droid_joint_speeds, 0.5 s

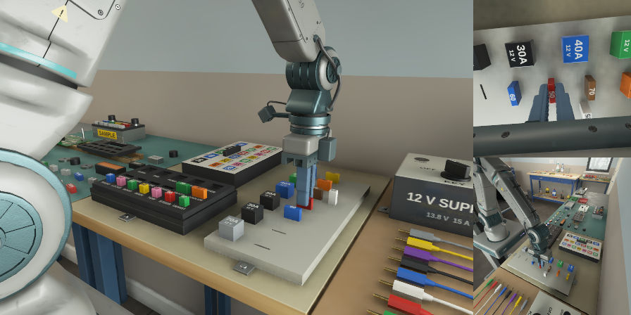R joints 12 25 1 113 -1 42 80, 505 -89 38, -1 -1 -100, 100 1 -1, 9. Torso joints 475. Base. Camera -12 -294 275, 79 54 -29, 57 -82 0

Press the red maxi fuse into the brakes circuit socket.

[-0.02, -0.12, 0.00, -0.04, 0.01, 0.16, 0.01, 1.00, 0.000, 0.000, 0.000, 0.000]
